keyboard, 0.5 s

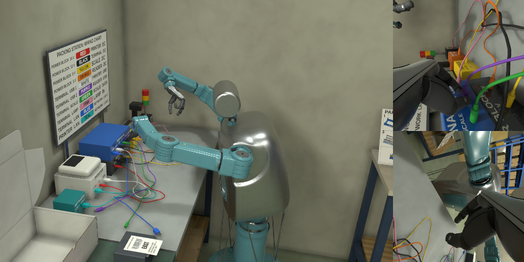R -86 759 2004, -21 82 -53, 93 0 -37, 15, tips 15 26 124, 15 68 125, 6 44 74. L -312 853 1859, -65 71 26, -32 4 -95, 2, tips 19 -35 123, 16 -60 125, 6 -45 63. Base. Camera 974, 2 40 92, 100 -4 0

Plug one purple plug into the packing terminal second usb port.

L> d7 r4 s2 z5 thumb 0 36 15 index -7 -37 18
